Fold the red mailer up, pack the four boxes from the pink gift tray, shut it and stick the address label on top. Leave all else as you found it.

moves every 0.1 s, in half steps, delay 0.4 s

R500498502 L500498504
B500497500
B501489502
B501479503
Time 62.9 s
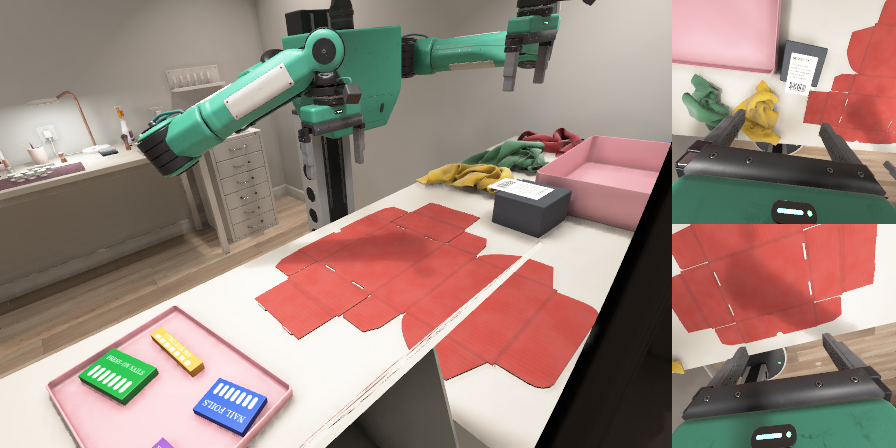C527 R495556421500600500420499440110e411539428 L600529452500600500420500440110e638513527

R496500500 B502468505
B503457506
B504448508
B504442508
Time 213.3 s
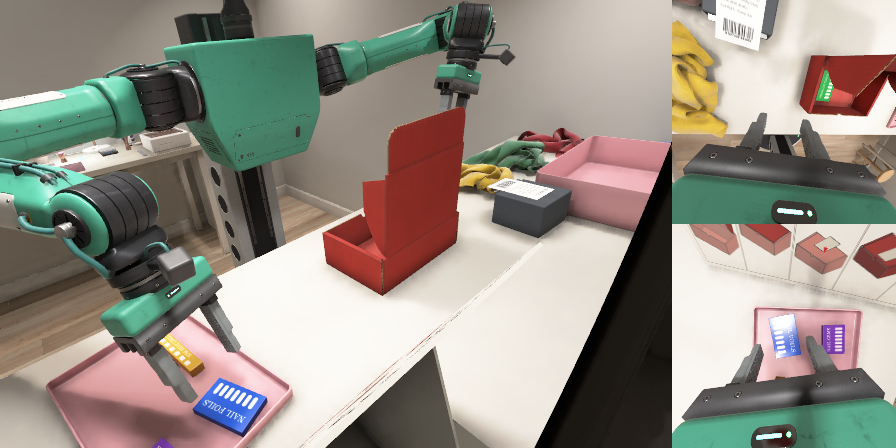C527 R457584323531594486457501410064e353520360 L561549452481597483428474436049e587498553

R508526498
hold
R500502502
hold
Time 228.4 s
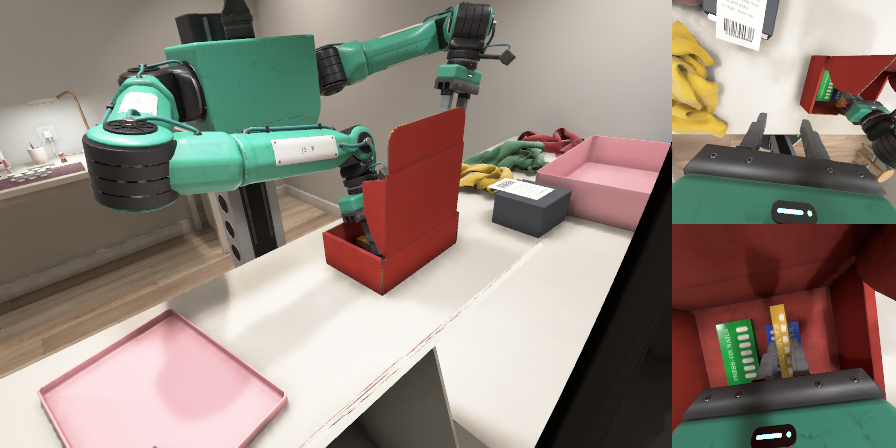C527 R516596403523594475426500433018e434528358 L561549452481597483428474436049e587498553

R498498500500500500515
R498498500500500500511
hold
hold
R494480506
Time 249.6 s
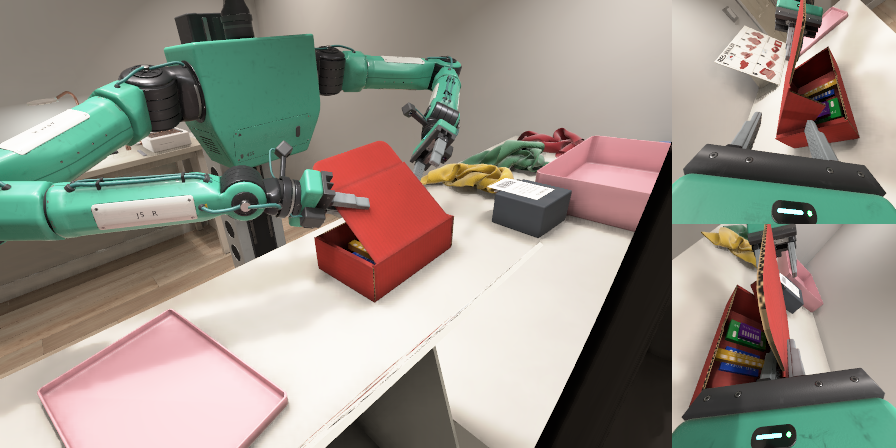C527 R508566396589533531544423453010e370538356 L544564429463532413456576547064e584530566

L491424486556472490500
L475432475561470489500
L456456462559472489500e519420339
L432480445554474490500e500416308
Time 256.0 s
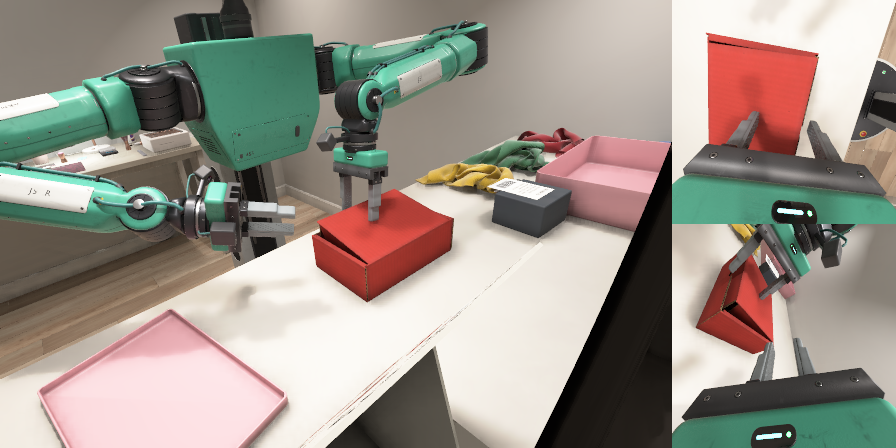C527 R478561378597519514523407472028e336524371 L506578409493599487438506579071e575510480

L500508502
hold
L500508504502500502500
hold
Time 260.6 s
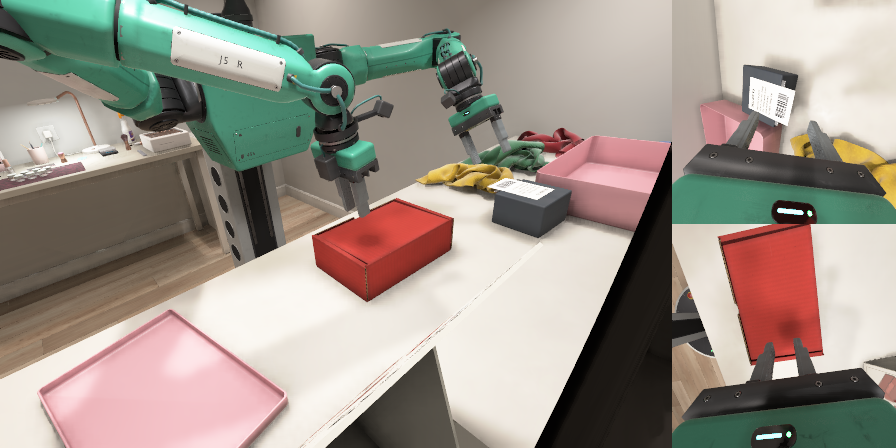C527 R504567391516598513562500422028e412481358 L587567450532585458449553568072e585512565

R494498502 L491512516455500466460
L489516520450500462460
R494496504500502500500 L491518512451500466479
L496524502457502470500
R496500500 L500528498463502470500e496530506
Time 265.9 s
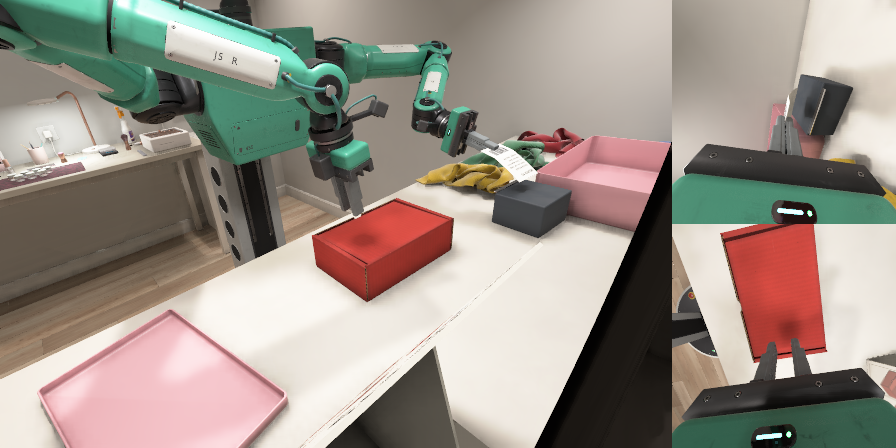C527 R502566392516598513562500421021e412477357 L588562449558526423484597521000e581517576

Re514480497 Le505474482
R498498500e512482497 Le505476484
Re512484497 Le505478484
Re512484497 Le505478484
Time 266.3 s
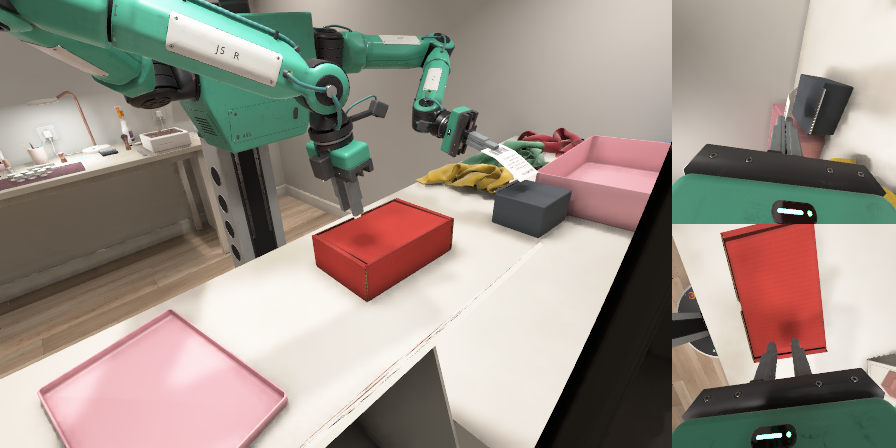C527 R502567392516598513562500421021e415472356 L588562449558526423484597521000e582511574

Re512484497 Le505478484
Re512484497 Le503480484
Re514482497 Le503478482
Re516480499 Le505474480
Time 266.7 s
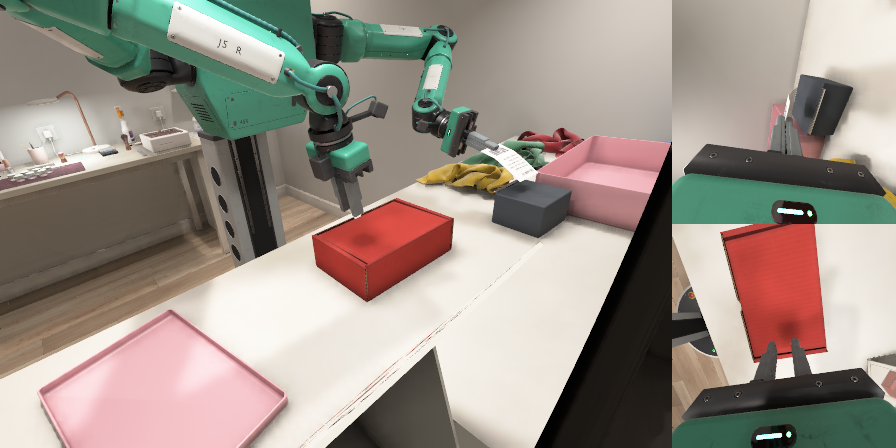C527 R502567392516598513562500421021e417468355 L589562449558526423484597521000e582506571

Re514484499 L496498502e505478482
Re510488498 L496496500e503484486
R496496500e506492498 Le500490490
Re504496498
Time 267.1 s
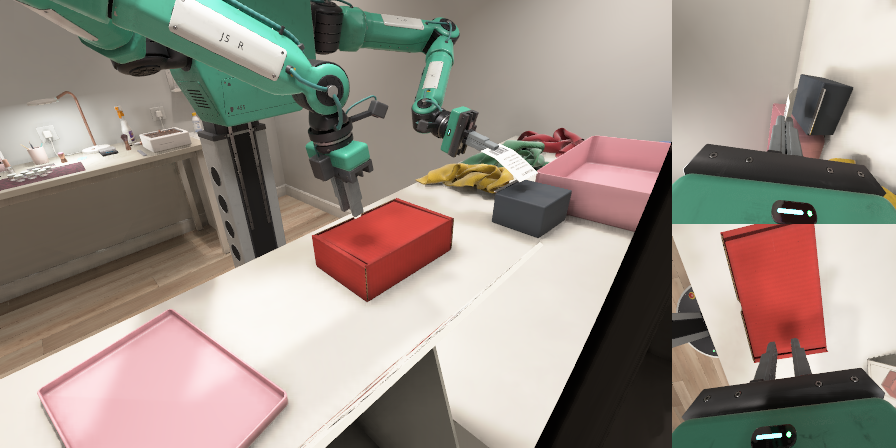C527 R502566392516598513562500421021e420464355 L589562449558526423484597521000e583501568

L498496502
hold
hold
hold
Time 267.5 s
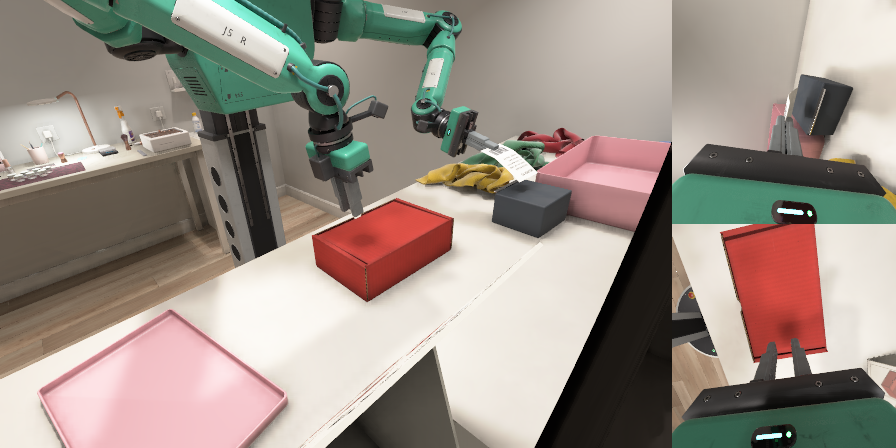C527 R502566392516598513562500421021e421462355 L588562449558526423484596521000e583499566

R534496490e510532496 L459490474
R569494475 L422486447
R583496470502500500500 L405486434500498500500e516540405
R579494471 L407488436e510542398
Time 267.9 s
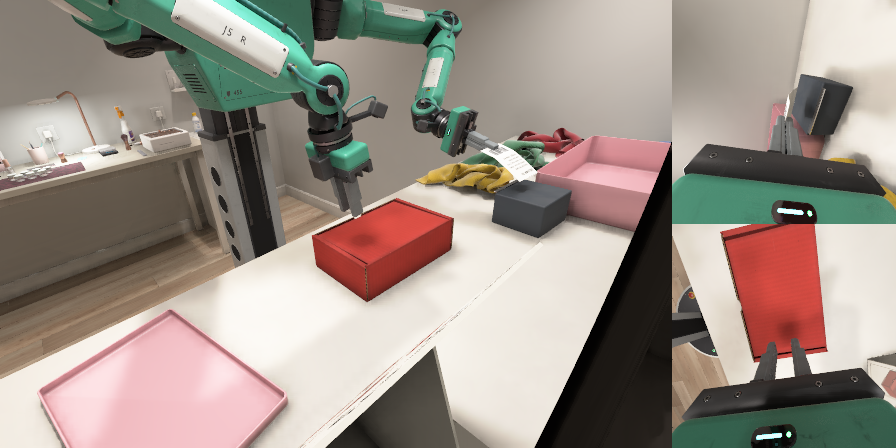C527 R502566392516598513562500421021e421462355 L588562450558526423484596521000e583498566

R565494479 L405488440e505542396
R551492484 L402490444e495548394
R529496489 L400492444e489550393
R512496495 L400494444e479550389
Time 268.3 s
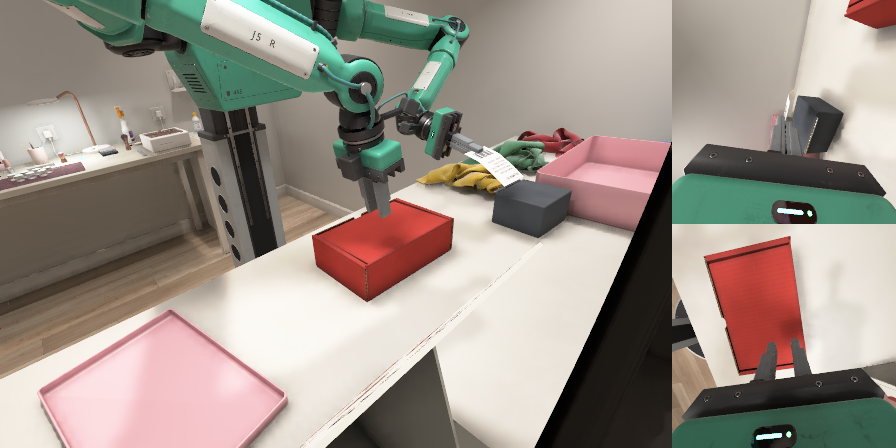C527 R518566386516598514562501421021e430469356 L572560437558526423484596521000e586506549

R502498498 L392498443e467556384
L382500445498498498500e453564378
L372504448e437568375
L366506452e425566381
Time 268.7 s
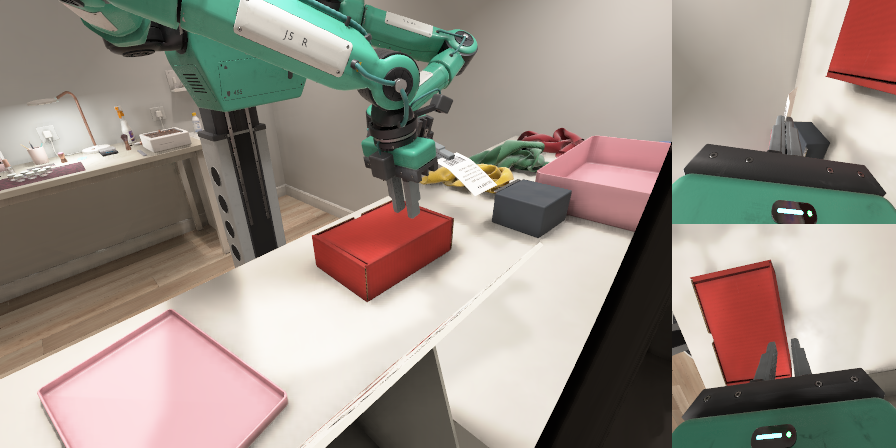C527 R525565384516598513562501421021e435470358 L552559425558526423484596521000e584516527

L374508458e420560396
L389508465e424550415
L421512476500498500500e441536441
L453518486
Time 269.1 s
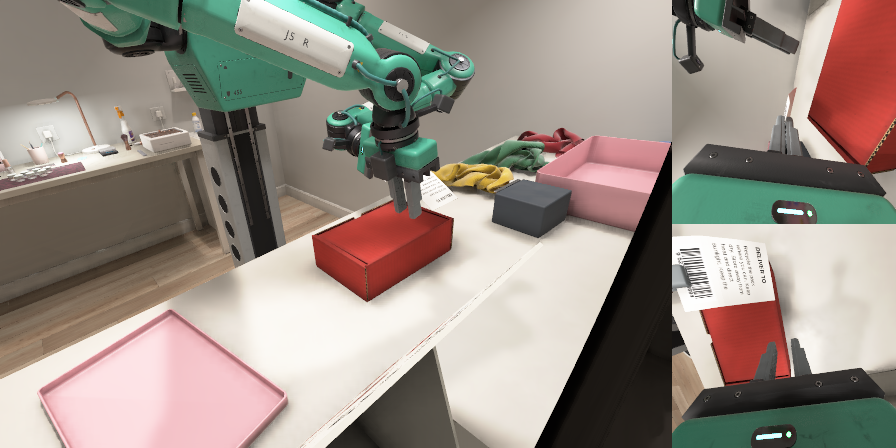C527 R526565384516598513562501421021e435470358 L526560414559525424485597520000e571530502

L485532485
L507544484
L510546490
L502540500
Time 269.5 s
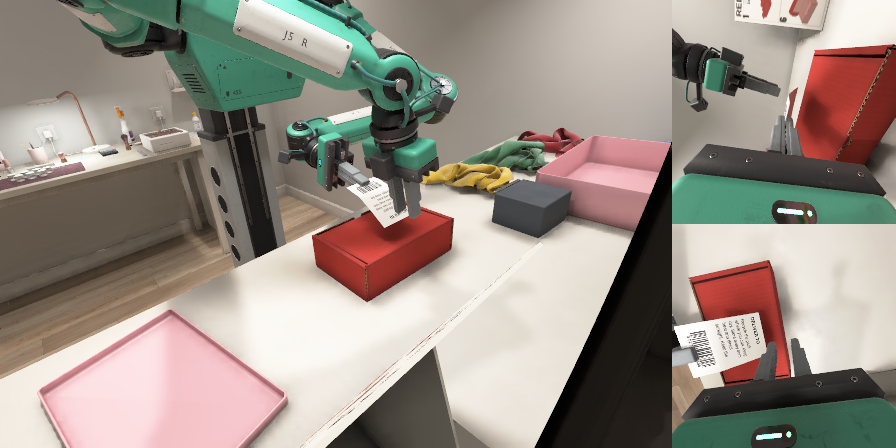C527 R525565383516598513562500421021e435470358 L508563408560525424484597520000e558538488

R498500504498500500500 L494532508e496508504
R496506510496500504500 L492528510
R485528531487500515500 L494524508
R476552551481500525500 L496520508
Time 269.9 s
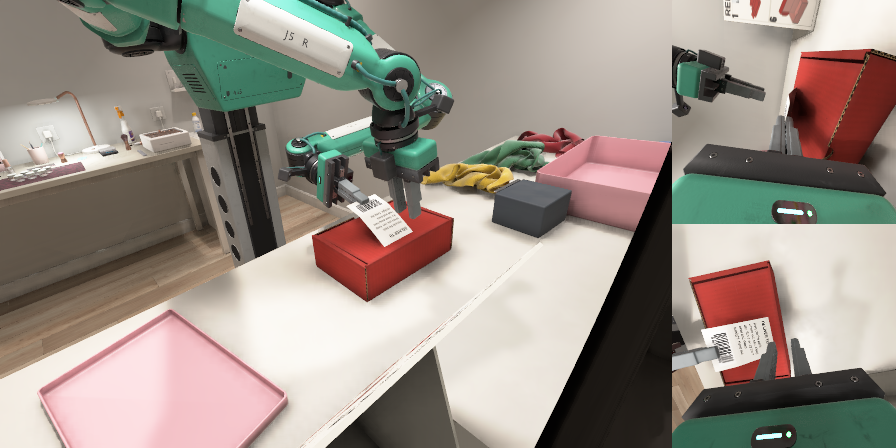C527 R526565383516598513562501421021e435470358 L509572406560525424484597520000e556541490

R476562551481500521500 L498512508
R480556537487500513500e549514526
R485546519
R492534510
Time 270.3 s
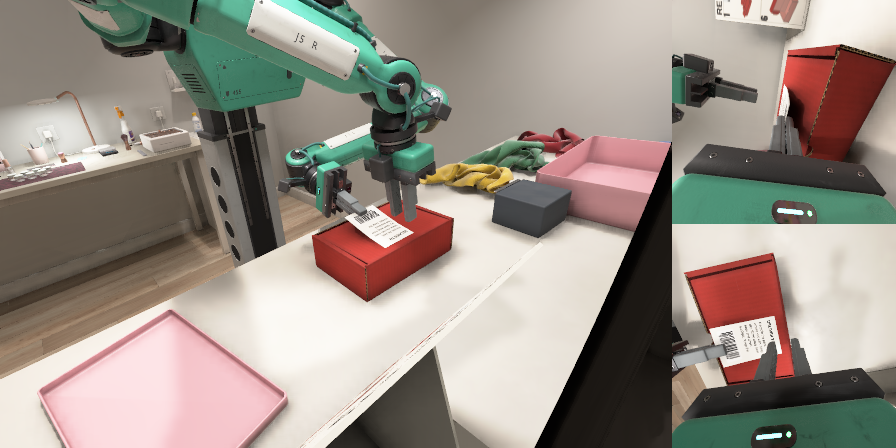C527 R523571389507600506562500421021e443470362 L508578407560525424484597520000e555543490

R496520504
hold
hold
L498498500500502500514
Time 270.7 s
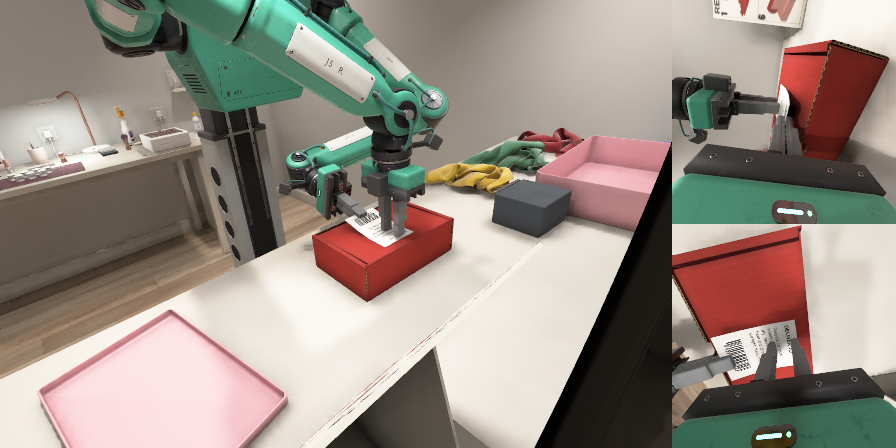C527 R520581394500600500562500421021e449473365 L508578407560526424484597520000e555544490

L498498500500502500512
hold
hold
L494498506
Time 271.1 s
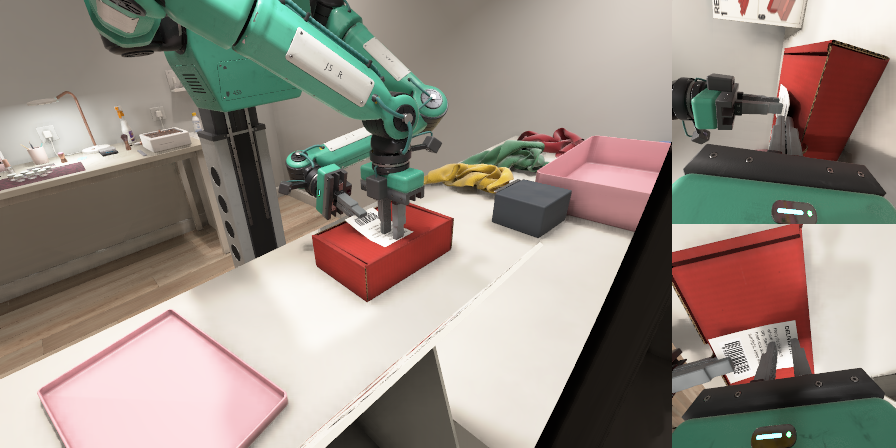C527 R520581394501600500562499421021e450473365 L508578407560526424484597520001e555544491

L491498512
L481496525
L466494545
R496500504 L459484562502500502500e482536535
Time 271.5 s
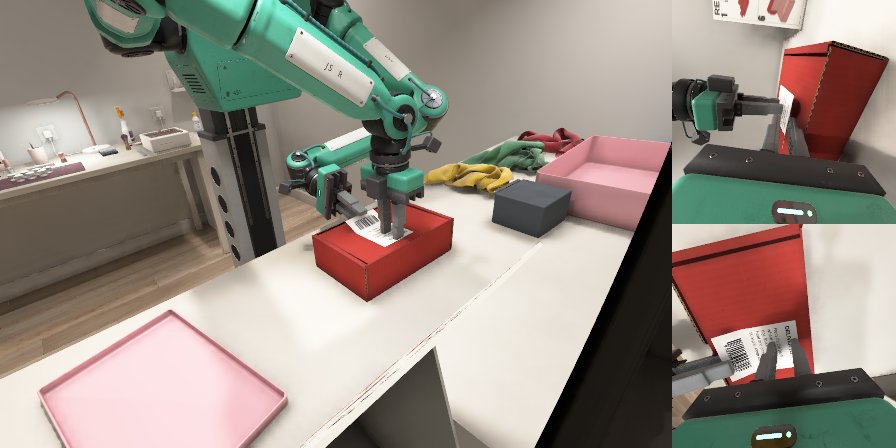C527 R520581394501600499561499421021e450473365 L508578407560526424484597520012e555544491

R496484504 L465466575504498504500e479554569
R494476510 L482456581504500504500e490550594
R487480519 L506460582504506502500e511532609
R483502521 L536470582502514502500e549494618
